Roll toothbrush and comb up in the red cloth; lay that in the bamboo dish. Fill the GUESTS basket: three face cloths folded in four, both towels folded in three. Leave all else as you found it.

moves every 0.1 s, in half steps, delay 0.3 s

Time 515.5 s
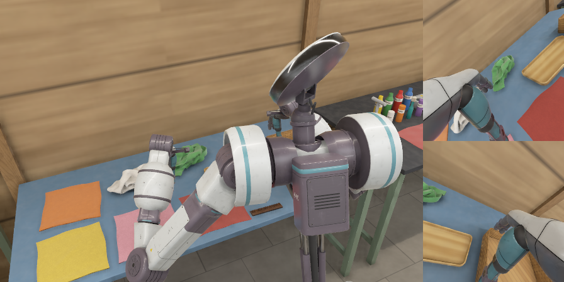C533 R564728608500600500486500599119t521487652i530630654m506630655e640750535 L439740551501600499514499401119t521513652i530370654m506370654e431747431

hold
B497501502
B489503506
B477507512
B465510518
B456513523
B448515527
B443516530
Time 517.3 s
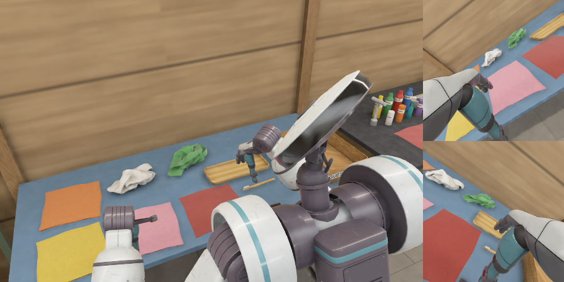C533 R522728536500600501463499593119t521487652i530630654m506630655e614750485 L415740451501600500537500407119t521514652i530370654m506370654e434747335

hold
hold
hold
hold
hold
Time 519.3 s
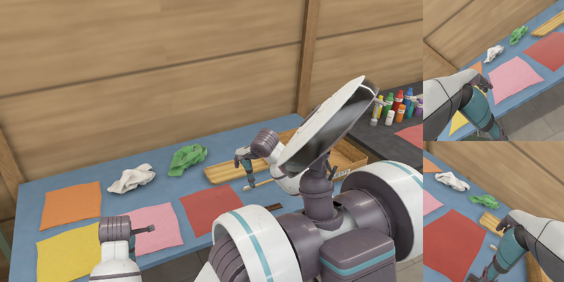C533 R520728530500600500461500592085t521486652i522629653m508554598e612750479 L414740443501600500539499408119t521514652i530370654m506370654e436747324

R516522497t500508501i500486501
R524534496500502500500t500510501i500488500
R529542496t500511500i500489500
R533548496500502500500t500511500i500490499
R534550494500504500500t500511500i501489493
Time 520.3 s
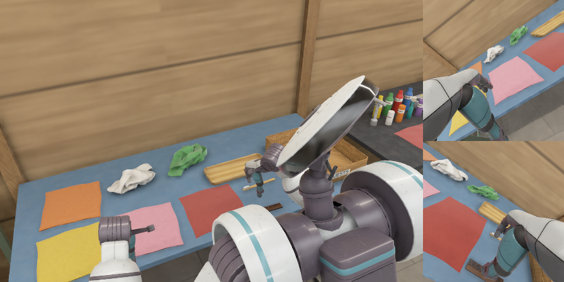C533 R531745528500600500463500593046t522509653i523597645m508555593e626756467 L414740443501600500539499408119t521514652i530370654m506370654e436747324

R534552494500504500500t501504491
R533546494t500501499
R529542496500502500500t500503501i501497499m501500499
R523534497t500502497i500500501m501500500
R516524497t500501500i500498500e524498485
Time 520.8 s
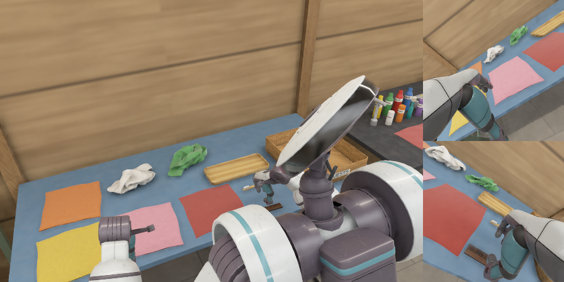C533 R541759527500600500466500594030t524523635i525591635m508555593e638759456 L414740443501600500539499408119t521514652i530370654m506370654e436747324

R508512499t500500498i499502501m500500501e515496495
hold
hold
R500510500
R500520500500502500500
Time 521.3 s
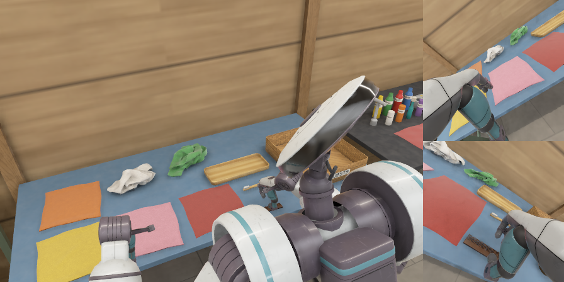C533 R545766526500600500466500594027t524525635i525591635m509554593e646759450 L414740443501600500539499408119t521514652i530370654m506370654e436747324

R500530500
R500532500
R502528499
R501520497
hold
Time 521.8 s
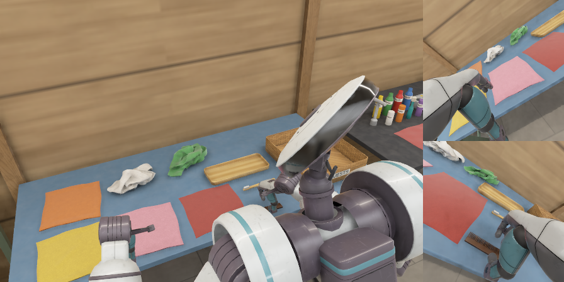C533 R545771526500600500467500594028t524525634i524592635m509555593e646760448 L414740443501600500539499408119t521514652i530370654m506370654e436747324

R500502500
hold
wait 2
R500504500
R498508501
R498508501
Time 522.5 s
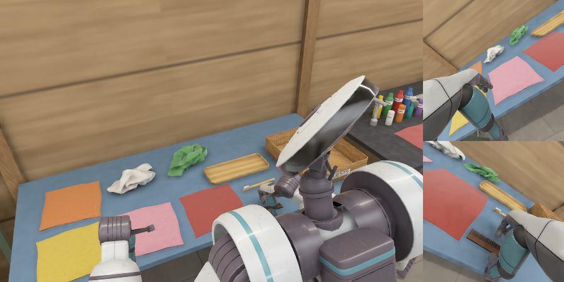C533 R545774526500600500467500594028t524525634i524592635m509555593e647761446 L414740443501600500539499408119t521514652i530370654m506370654e436747324

R500508500
R500508500
R500510500
R500510500
R500510500
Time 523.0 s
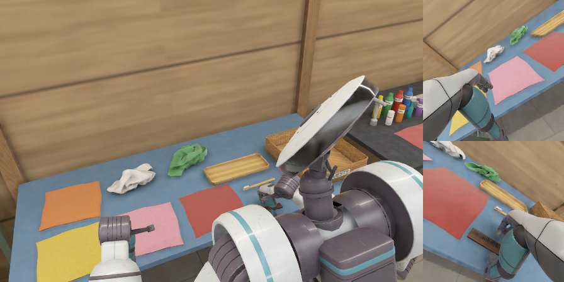C533 R545776526500600500467500594028t524525634i524592635m509555593e647761445 L414740443501600500539499408119t521514652i530370654m506370654e436747324

R500500500
hold
hold
hold
hold
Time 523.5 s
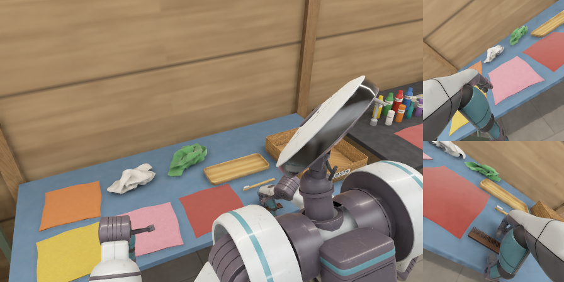C533 R545777526500600500467500594028t524525634i524592635m509555593e647761444 L414740443501600500539499408119t521514652i530370654m506370654e436747324

hold
Rt500501500i500499500
Rt500504500i501496500
Rt500505500i501495500
Rt500505500i501495500
Ri500495500
Rt500502500i500495500
Rt500502500i500495500
Rt500502500i501495500
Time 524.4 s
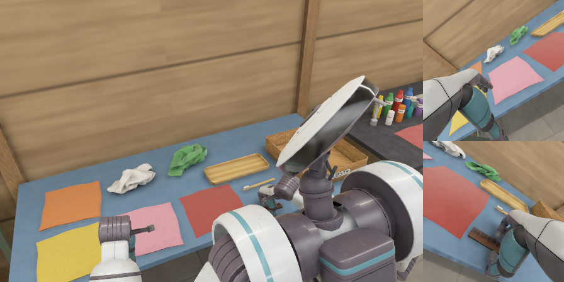C533 R545777526500600500467500594020t524530634i525586635m509555593e647761444 L414740443501600500539499408119t521514652i530370654m506370654e436747324

Rt500503500i501495500
Rt500503500i501495500
Rt500500499i500499499m500500499
R500502500t500502498i500497498m500500496
hold
R500502500t500504499i500496499m500500496
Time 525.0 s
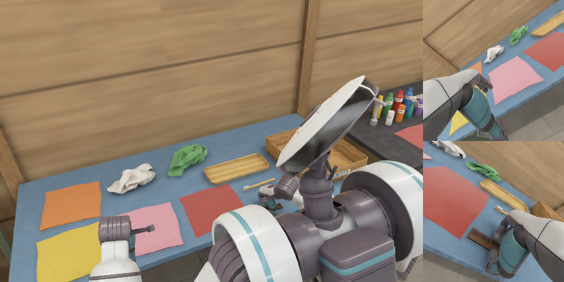C533 R545777526500600500467500594014t524533634i526580636m509555593e647761444 L414740443501600500539499408119t521514652i530370654m506370654e436747324

Rm500500496
R500504500m500500496
Rm500500496
R500502500
Ri501495498m500500496
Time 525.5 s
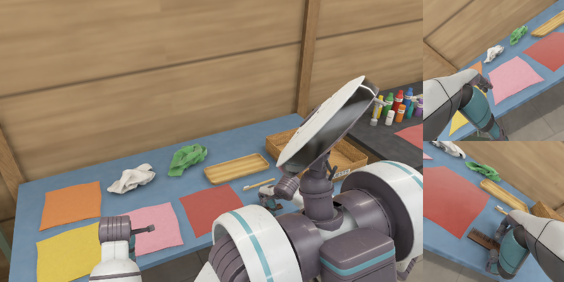C533 R545777526500600500467500594013t524534633i526580636m509555587e647761444 L414740443501600500539499408119t521514652i530370654m506370654e436747324

hold
hold
hold
hold
hold
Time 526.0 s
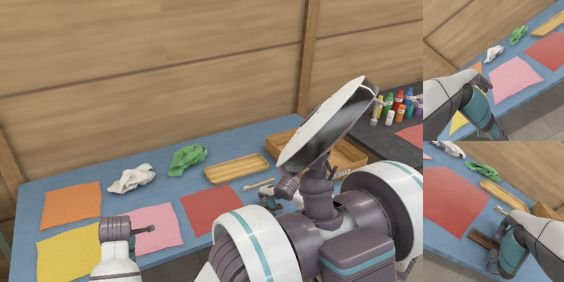C533 R545777526500600500467500594013t524534633i526580636m509555581e647761444 L414740443501600500539499408119t521514652i530370654m506370654e436747324

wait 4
R500496500
R500490500
R500486500
R500486500
R500484500499498498500
R500484500
R500486500
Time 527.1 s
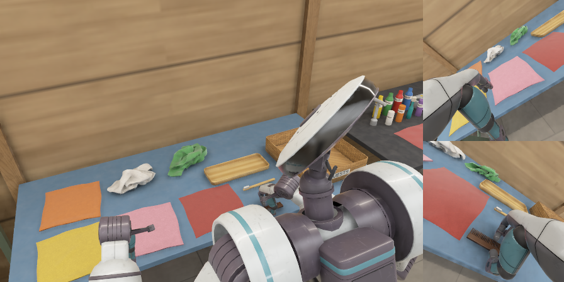C533 R545775526500600500467500594013t524534634i526580636m509555581e647761445 L414740443501600500539499408119t521514652i530370654m506370654e436747324

R500486500500500500500
R500486500
R500486500
hold
hold
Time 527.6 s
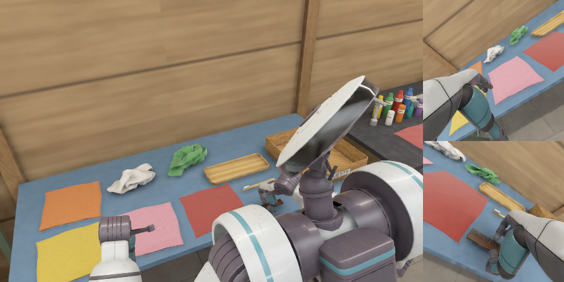C533 R545771526500600500466500594013t524534634i526580636m509555581e646760447 L414740443501600500539499408119t521514652i530370654m506370654e436747324

R500500500
hold
R497498499
R486496498
R472492495
R458490494
R448490492500498500500
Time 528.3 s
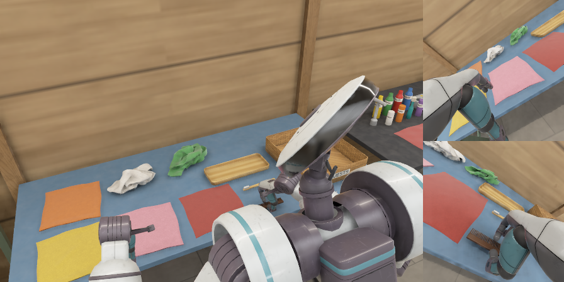C533 R545769526500600500466500594013t524534634i526580636m509555581e646760448 L414740443501600500539499408119t521514652i530370654m506370654e436747324

R443490490
R441490489
R441492489501498502500
R441494489
R439498490500498500500e450504515
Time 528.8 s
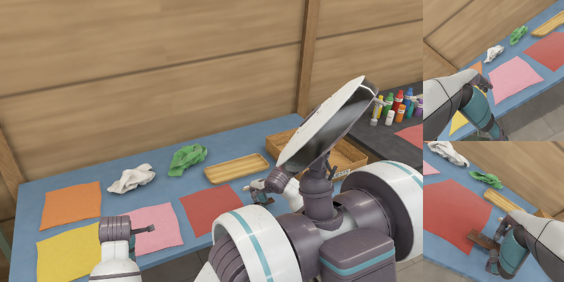C533 R533767524500600500466500594013t524534634i526580636m509555581e635762452 L414740443501600499539499408119t521514652i530370654m506370654e436747324

R440500492500498500500e450502515
R439500490e450502511
R439502490500498500500
R441504489500496500500
R441508489501496502500
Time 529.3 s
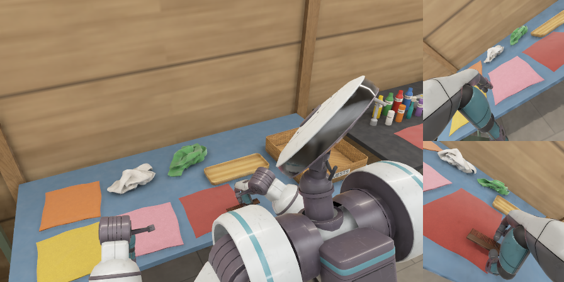C533 R517766521500600500464500593013t524534634i526580636m509555581e620764455 L414740443501600499539499408119t521514652i530370654m506370654e436747324

R441510489
R443512490500498500500
R449518489500498500500e468500501
R461524491e488494512
R477526493e505492517
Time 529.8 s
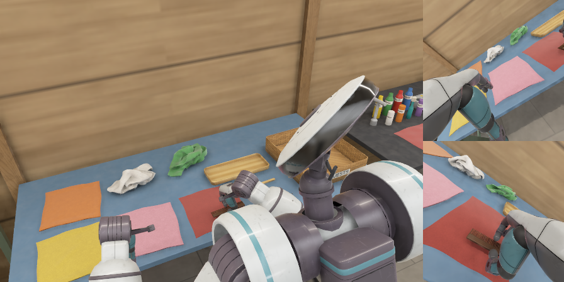C533 R500767518500600500462500592013t524534634i526580636m509555581e607765457 L414740443501600499539499408119t521514652i530370654m506370654e436747324

R490522498e513492514
R497514497e510496507
hold
hold
hold
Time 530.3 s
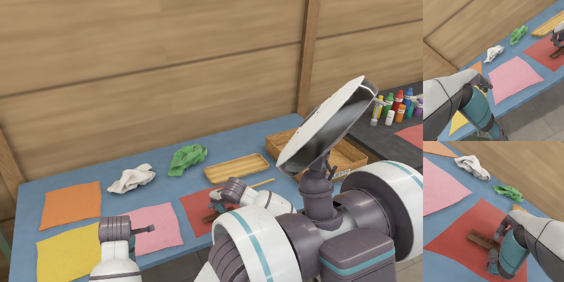C533 R491773517500600500461500592013t524534634i526580636m509555581e603763459 L414740443501600499539499408119t521514652i530370654m506370654e436747324

hold
R501502502
R501506502
R500508500
R500506500
R500506500
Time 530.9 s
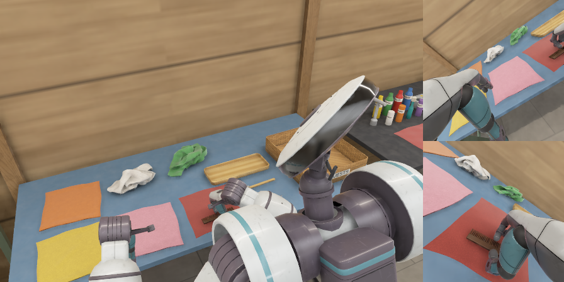C533 R491774516500600500461500592013t524534634i526580636m509555581e604763460 L414740443501600500539499408119t521514652i530370654m506370654e436747324

R500506500
R500506500
R500506500
hold
hold
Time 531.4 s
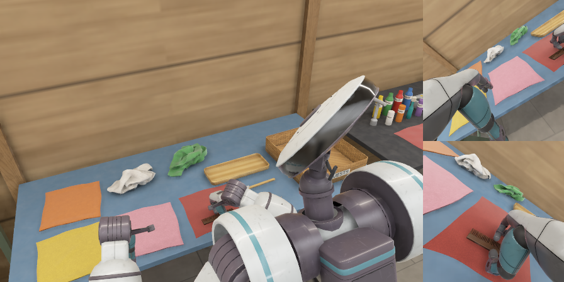C533 R491776517500600500461500592013t524534634i526580636m509555581e604763459 L414740443501600500539499408119t521514652i530370654m506370654e436747324

hold
Rt500501500i500497499
Rt501500500i500499500
Rt500499500i500501500
hold
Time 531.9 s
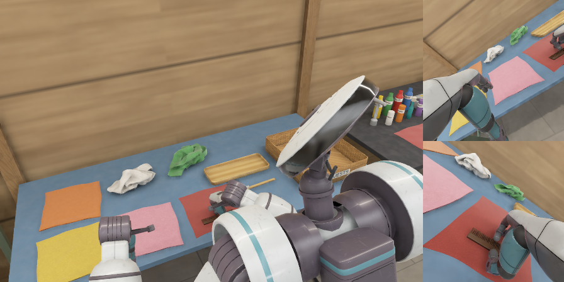C533 R491777517500600500461500592013t524534634i526580636m509555581e604763459 L414740443501600500539499408119t521514652i530370654m506370654e436747324

Rt500498500i500502500
Rt500498500i500503500m500500501
Rt500496500i499506500m500499506
Ri499505499m500500508
Rt499499499m500500508
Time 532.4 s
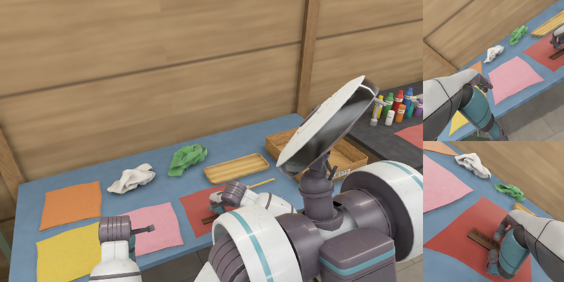C533 R491777517500600500461500592016t525532634i526581636m509555581e604763459 L414740443501600500539499408119t521514652i530370654m506370654e436747324

Rm500500506
Rt500501500
Rm500500502
hold
hold
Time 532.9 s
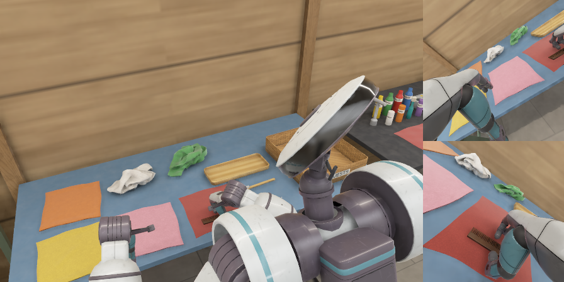C533 R491777517500600500461500592021t524529633i525587635m509554591e604763459 L414740443501600500539499408119t521514652i530370654m506370654e436747324

R500484500t500501500i500499500
R503466503t500503499i500497499m500500498
R512456512500498500500t500501500i500499500m499500500
R521456523m500500501
R532462538
R541472548
R547482552500498500500e534482529
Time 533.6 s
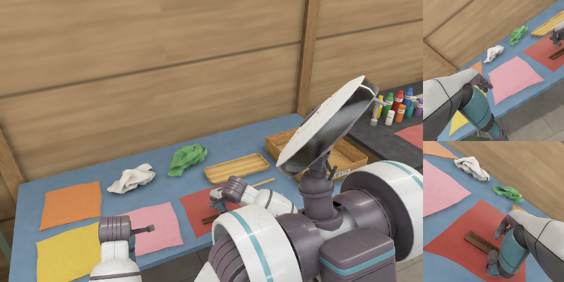C533 R492771517500600500461500592018t524532633i525585635m509554591e604762461 L414740443501600500539499408119t521514652i530370654m506370654e436747324

R548486553
R546488554
R546490554
R548494553
R549498553
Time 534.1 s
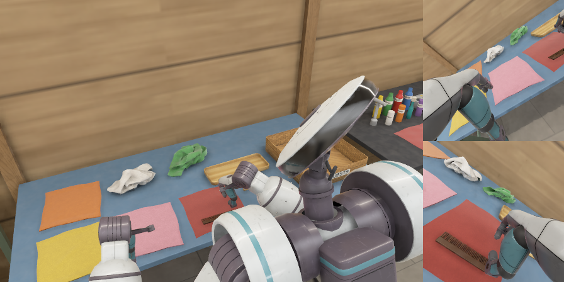C533 R503763530500600500460500591018t524531633i525586635m509554593e611758468 L414740443501600500539499408119t521514652i530370654m506370654e436747324

R549502553500498500500
R548502553
R548504555
R548504553e535480515
R548506553502498499500
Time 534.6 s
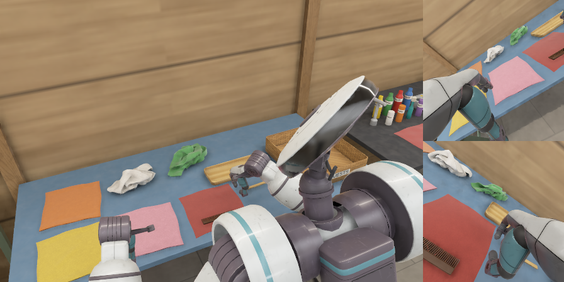C533 R516762545500600500459500591018t524531633i525586635m509554593e620755472 L414740443501600500539499408119t521514652i530370654m506370654e436747324

R548508553
R549512553500500500500
R550514548
R546520541
R537526530
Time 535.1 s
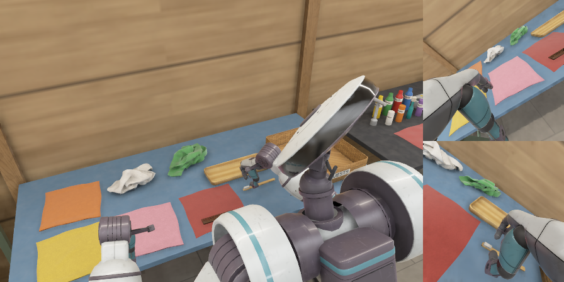C533 R529764560500600501458500591018t524531633i525586635m509554593e630750475 L414740443501600500539499408119t521514652i530370654m506370654e436747324

R526526519
R512524508
R504516500
R500506500
hold
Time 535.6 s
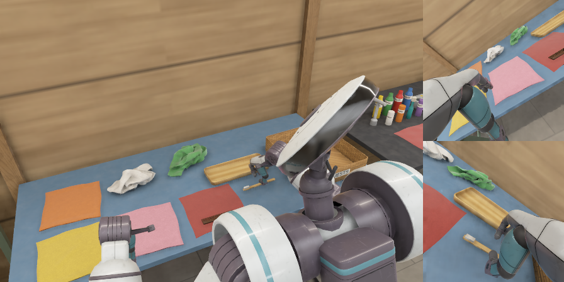C533 R540769569500600500458500591018t524531633i525586635m509554593e636748475 L414740443501600500539499408119t521514652i530370654m506370654e436747324

hold
R499508498t500501500i500499500
R498516496i500499500
R498520496t500502499i500498499m500500498
R498516496t500501500i500499500m499500500
